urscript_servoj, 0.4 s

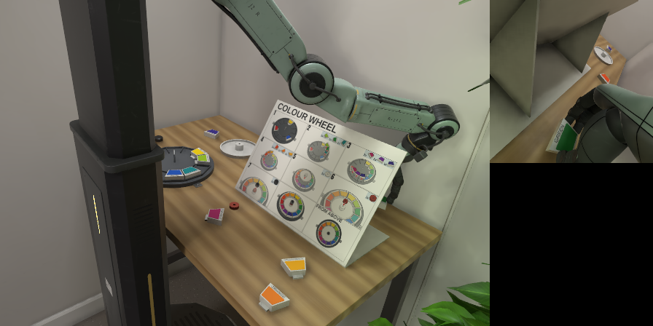R joints 39 36 46 18 -105 -141, 509 -291 59, 4 -13 -99, -23 96 -14, 40, tips 19 25 148, 31 87 150, 8 82 150, -13 50 69. Torso joints 843. Base. Camera -352 -742 615, 55 68 -47, 79 -61 5
servoj([0.6760, 0.6204, 0.8055, 0.3196, -1.8258, -2.4671])
rq_move(166)
set_thumb([0.019, 0.025, 0.148])
set_index([0.031, 0.087, 0.150])
set_middle([0.008, 0.082, 0.150])
set_ring([-0.013, 0.050, 0.069])
set_torso([0.843])
set_base([0.000, 0.000, 0.0000])

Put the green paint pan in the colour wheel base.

servoj([0.6741, 0.6208, 0.8090, 0.3200, -1.8310, -2.4627])
rq_move(201)
set_thumb([0.020, 0.036, 0.146])
set_index([0.030, 0.081, 0.149])
set_middle([0.008, 0.078, 0.148])
set_ring([-0.013, 0.052, 0.068])
